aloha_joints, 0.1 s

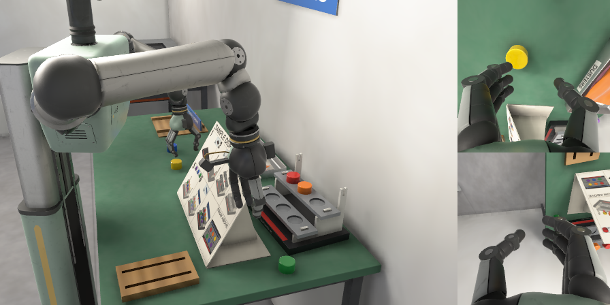R joints 138 61 -127 111 -81 19 27, 498 -368 1132, 13 4 -99, -31 95 0, 29, tips 0 -24 145, 23 23 147, 0 22 147, -23 22 147. L joints 98 107 -119 141 -70 -17 -37, 255 392 903, 10 -9 -99, 92 40 5, 71, tips 0 45 145, 23 -43 146, 0 -43 147, -23 -44 147. Torso joints 785. Base. Camera 466 -1142 1617, -2 90 -43, 100 3 1
[1.711, 1.869, -2.084, 2.457, -1.218, -0.292, -0.643, 0.56, 0.000, 0.045, 0.145, 0.023, -0.043, 0.146, 0.000, -0.043, 0.147, -0.023, -0.044, 0.147, 2.411, 1.070, -2.221, 1.930, -1.421, 0.326, 0.470, 0.23, 0.000, -0.024, 0.145, 0.023, 0.023, 0.147, 0.000, 0.022, 0.147, -0.023, 0.022, 0.147, 0.785, 0.000, 0.000, 0.000]

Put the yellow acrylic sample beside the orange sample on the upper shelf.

[1.644, 1.951, -2.080, 2.474, -1.173, -0.323, -0.728, 0.56, 0.000, 0.045, 0.145, 0.023, -0.043, 0.147, 0.000, -0.044, 0.147, -0.023, -0.043, 0.147, 2.409, 1.068, -2.221, 1.928, -1.419, 0.324, 0.470, 0.23, 0.000, -0.025, 0.145, 0.023, 0.023, 0.147, 0.000, 0.022, 0.147, -0.023, 0.023, 0.147, 0.786, 0.000, 0.000, 0.000]
